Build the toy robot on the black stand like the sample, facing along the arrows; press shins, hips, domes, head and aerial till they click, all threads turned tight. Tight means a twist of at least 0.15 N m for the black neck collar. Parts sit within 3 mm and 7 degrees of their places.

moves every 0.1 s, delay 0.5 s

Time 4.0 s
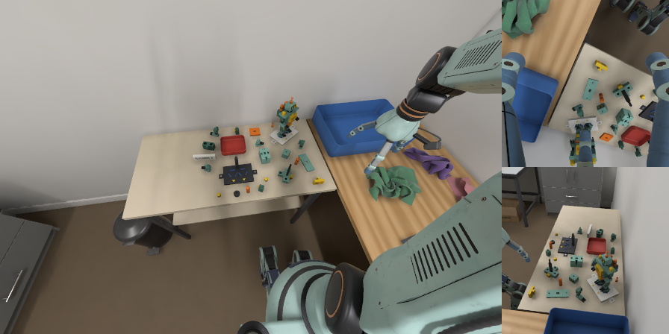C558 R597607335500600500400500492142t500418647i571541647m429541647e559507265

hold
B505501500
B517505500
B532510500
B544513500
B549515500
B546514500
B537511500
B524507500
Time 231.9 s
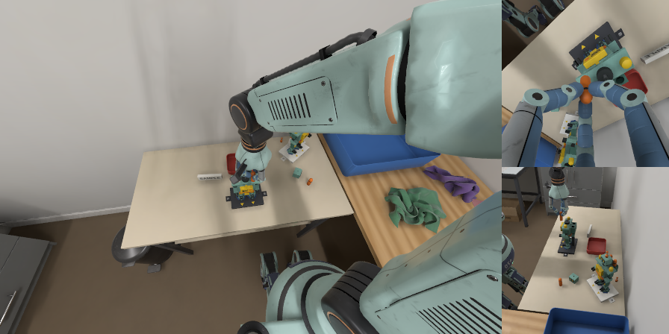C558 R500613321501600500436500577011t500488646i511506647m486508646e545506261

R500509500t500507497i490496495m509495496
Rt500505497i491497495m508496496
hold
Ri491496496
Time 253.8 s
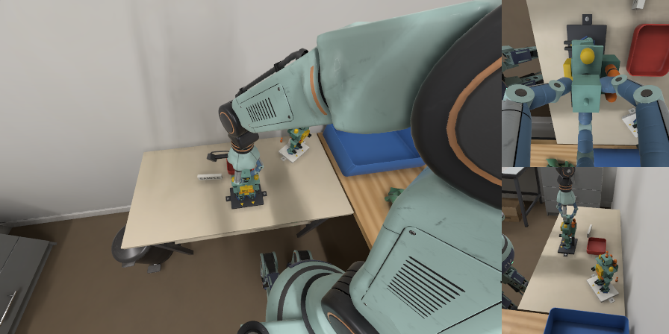C558 R494625321500600498535501594034t500475646i522513646m479512644e538509269

R500501500
R500500500
hold
hold
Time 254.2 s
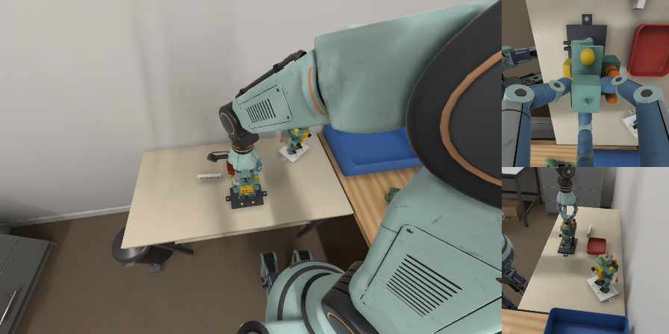C558 R494625322500600498535501594034t500475646i522513646m479512644e538509270

R500500500500499502500
R501501501500499504500i472481482
hold
hold
hold
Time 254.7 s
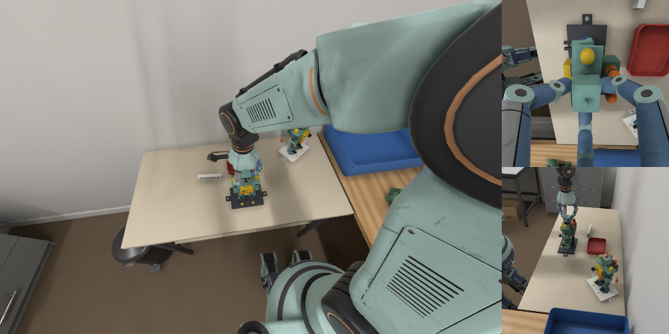C558 R494625321500600498535502594034t500475646i522513646m479512645e539509269

Rt500513495i485490493m514492494
Rt500501500i499500500m501500500
Rt500498500i502501500m498501500
Rt500496500i503502500m497502500
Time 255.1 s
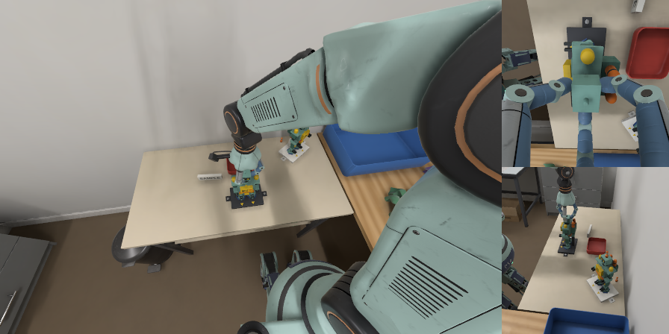C558 R494625322497600498534503594036t500474646i523513646m478512645e539509269

R500501500t500495500i505503500m495503501
Rt500494500i506503500m494504501
Ri504502500m496503501
Rt500498500
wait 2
R500491500
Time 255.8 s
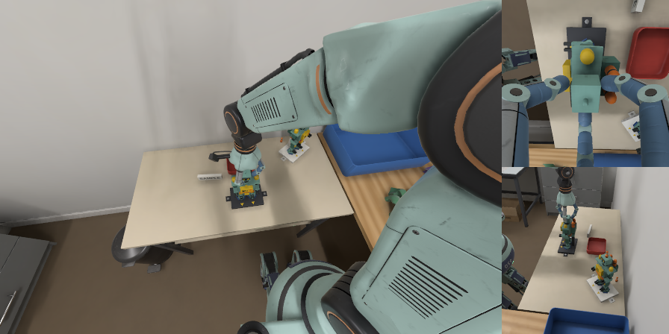C558 R494625321497600498534503594047t500468646i528516646m473515646e540509269

R501481502
R503473511501498499500
R505473522501496497500
R508486535502494495500
R510503544503492494500
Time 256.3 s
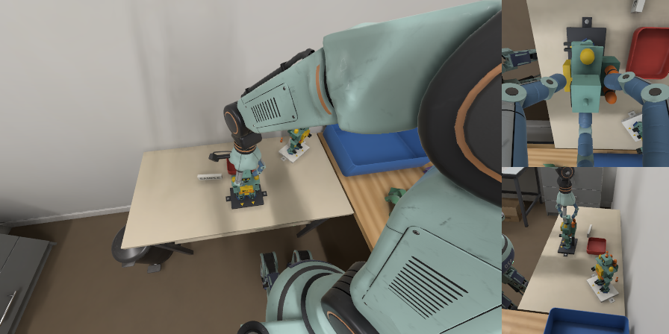C558 R494623321497600498534503594052t500466646i529517646m471517646e540509268

R511513548503491493500
R512516546503492493500
R513518545503492493500
R514519545503492493500
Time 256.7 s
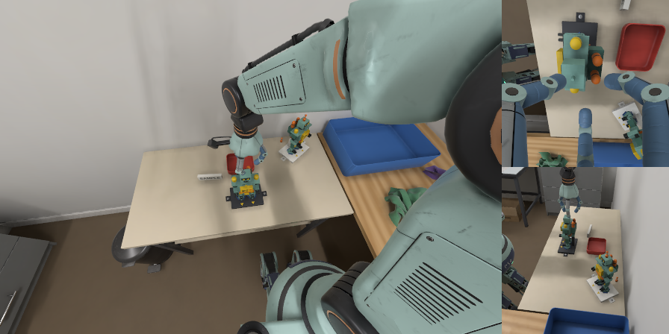C558 R497615333502600501527499596052t500466646i529517646m471517646e540509269

R516521543503492493500
R519523542503492493500
R521525539503492493500
R523526537503492493500
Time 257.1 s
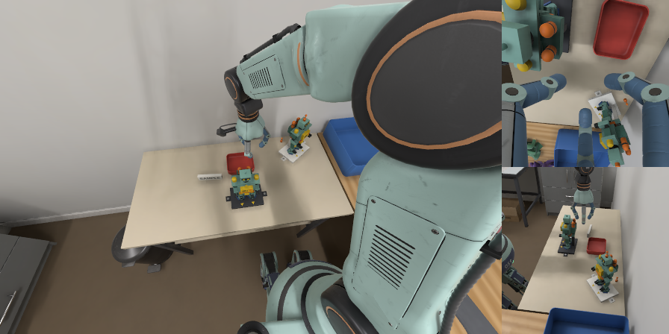C558 R502622353511599505515494599052t500466646i529517646m471517646e534516282

R525527534502492493500
R527529532502493493500
R527530531502493494500
R528530530502493494500
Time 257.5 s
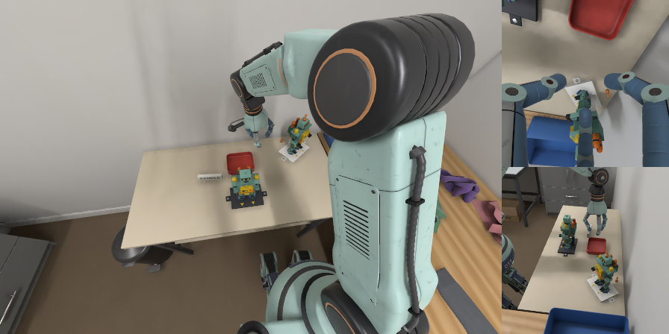C558 R509630369520598509503490599052t500466646i529517646m471517646e531526295

R529530529502493493500
R528529528502493493500
R526529527501494494500
R523528524501494495500
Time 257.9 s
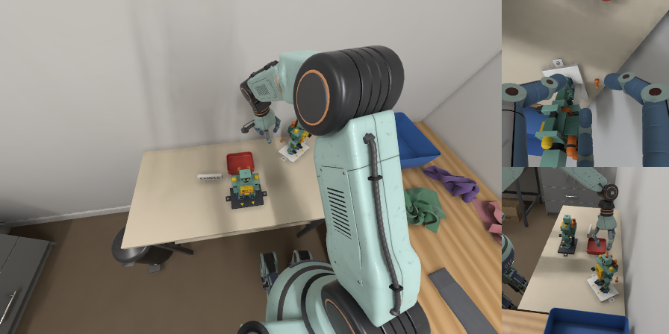C558 R522644386528595514490489599052t500466646i529517646m471517646e531537306

R515525516501496496500
R506519507
R502511502501499499500
hold
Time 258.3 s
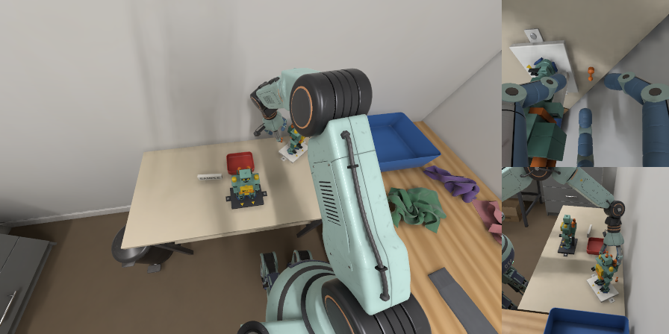C558 R534656398535592517480489597052t500466646i529517646m471517646e533549316

hold
hold
Rt500511500i491495500m509495500
Rt500507499i491495498m509495498
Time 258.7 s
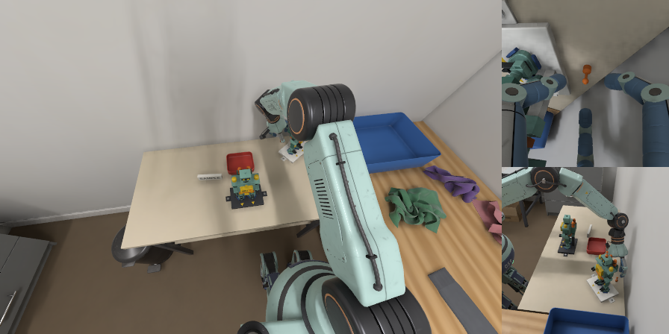C558 R537663401537591519477489597052t500466646i529517646m471517646e534557320

Rt500502500i497499500m502499500
Rt500504501i497498501m503498501
Rt500503501
Rt500504500i497498500
Rt500511496i486492494m514492494
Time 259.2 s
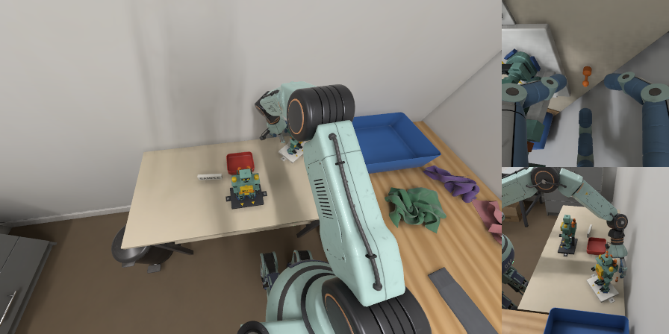C558 R537663401538591519477489597042t500472646i526515646m475515646e534557320

Rt500501500i499500500m501500500
R501504500m498501501
R502512501
R503517502
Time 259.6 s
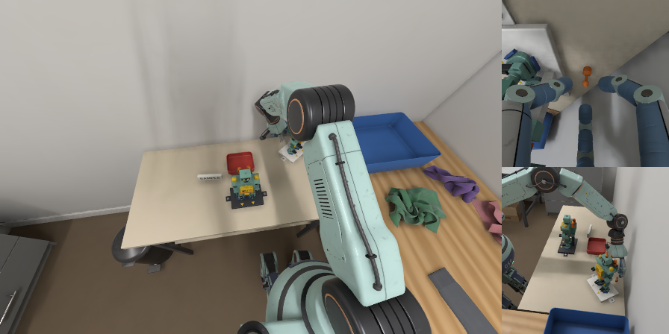C558 R537663401538591519477489597033t500476647i522512647m479512647e534557320

R503517502i501500500
R503512501
hold
R500501500
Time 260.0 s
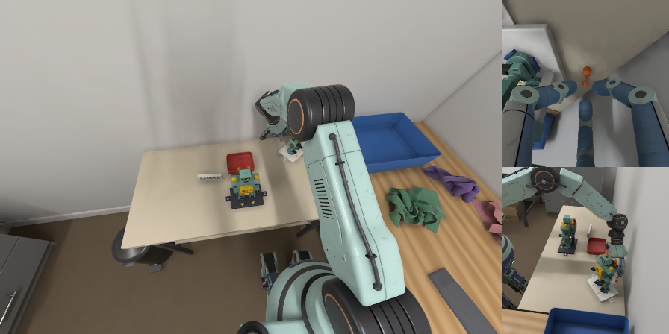C558 R538665401537591519477489597029t500477646i519511646m481511647e534558320

hold
hold
Rt500505500i496498500m505497500
hold
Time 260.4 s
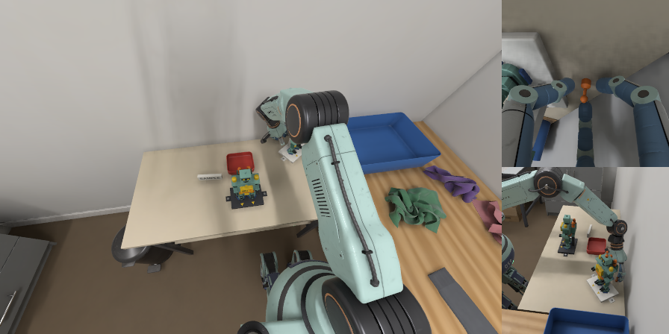C558 R539671402538591519477489597030t500477647i520511646m480511647e534562322

Rt500505500i496498500m505497500
Rt500505500i496498500m505497500
Rt500505500i496498500m505497500
Rt500505500i496498500m505497500
Rt500505500i496498500m505497500
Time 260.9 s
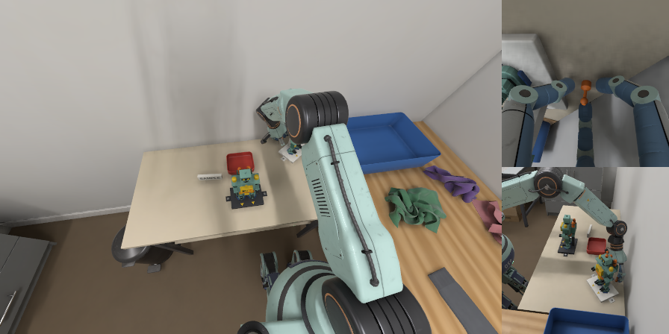C558 R539671402537591519477489597026t500479647i519510647m482510647e534562322

Rt500505500i496497500m505497500
Rt500505500i496497500m505497499
Rt500505500i495497500m505497499
Rt500502498i497498498m504498497
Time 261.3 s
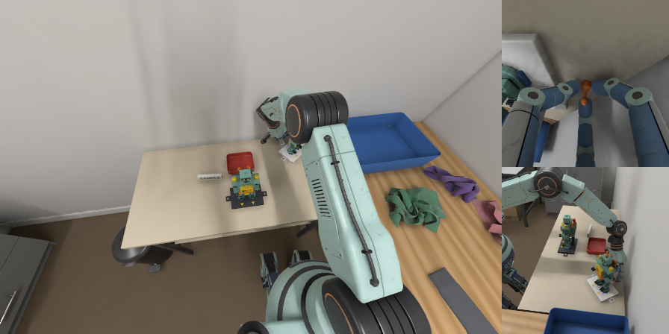C558 R539671402537591519477489597014t500486647i514508647m488507647e534562322

Rt500505496i493496495m508495495
Rt500508494i490494492m511493492
Ri491495494m509494494
hold
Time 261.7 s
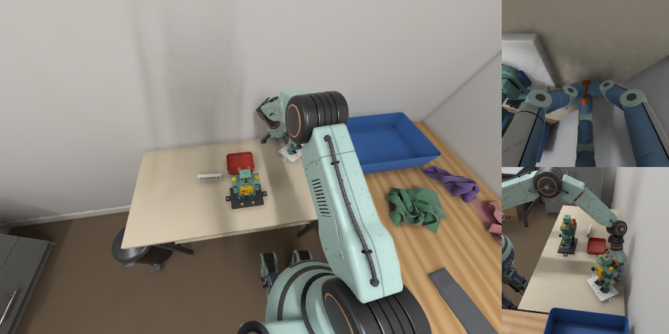C558 R538671402537591519477489597004t500491647i510506647m493504647e534562322

Rt500507497
Ri491494495
Rm508494495
hold
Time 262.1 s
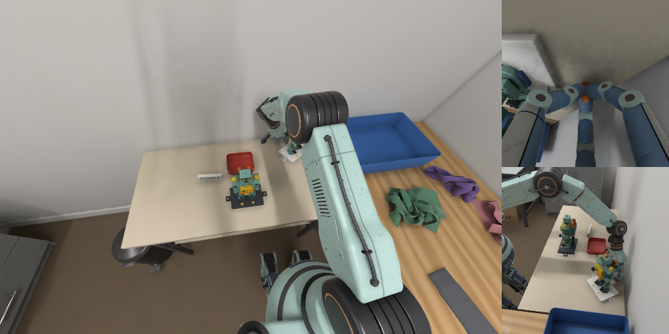C558 R539671402537591519477489597000t500492645i509505646m495503646e534562322

R498495499
R495487498
R491478492500500501500
R488469485
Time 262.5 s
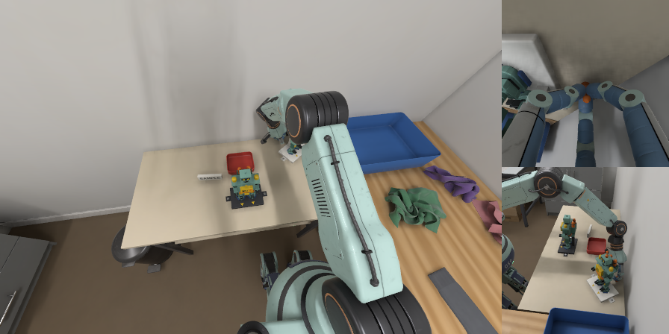C558 R539671402537591519477489597000t500492646i509505646m495503646e534562322

R484465476499500503500
R480470466498500505500
R479474460497500506500
R478474459497500506500i490493493m506496496
